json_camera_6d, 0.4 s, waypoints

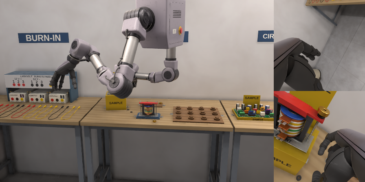R -64 3 2084, -11 96 25, 2 -25 97, 21, tips 16 22 109, 23 72 110, 5 44 74, -11 40 66, -27 37 59. L -363 -18 1387, 2 100 -7, 88 -5 -48, 96, tips 15 12 123, 26 -105 124, 5 -106 125, -16 -106 122, -40 -102 103. Base. Camera 686, -2 -97 -26
{"right": {"position": [-0.064, 0.003, 2.084], "rotation": [-0.994, -0.113, -0.010, 0.019, -0.254, 0.967], "gripper": 0.021, "thumb": [0.016, 0.022, 0.109], "index": [0.023, 0.072, 0.110], "middle": [0.005, 0.044, 0.074], "ring": [-0.011, 0.040, 0.066], "little": [-0.027, 0.037, 0.059]}, "left": {"position": [-0.363, -0.018, 1.387], "rotation": [0.482, 0.049, 0.875, 0.876, -0.055, -0.480], "gripper": 0.096, "thumb": [0.015, 0.012, 0.123], "index": [0.026, -0.105, 0.124], "middle": [0.005, -0.106, 0.125], "ring": [-0.016, -0.106, 0.122], "little": [-0.040, -0.102, 0.103]}, "base": [0.000, 0.000, 0.000]}

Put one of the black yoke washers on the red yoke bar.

{"right": {"position": [-0.068, 0.120, 2.121], "rotation": [-0.984, -0.144, 0.106, 0.140, -0.255, 0.957], "gripper": 0.022, "thumb": [0.016, 0.021, 0.109], "index": [0.023, 0.072, 0.110], "middle": [0.005, 0.044, 0.073], "ring": [-0.011, 0.040, 0.066], "little": [-0.027, 0.037, 0.060]}, "left": {"position": [-0.362, -0.018, 1.387], "rotation": [0.482, 0.048, 0.875, 0.876, -0.055, -0.480], "gripper": 0.096, "thumb": [0.015, 0.012, 0.123], "index": [0.026, -0.105, 0.124], "middle": [0.005, -0.106, 0.125], "ring": [-0.016, -0.106, 0.122], "little": [-0.040, -0.102, 0.103]}, "base": [0.000, 0.000, 0.000]}
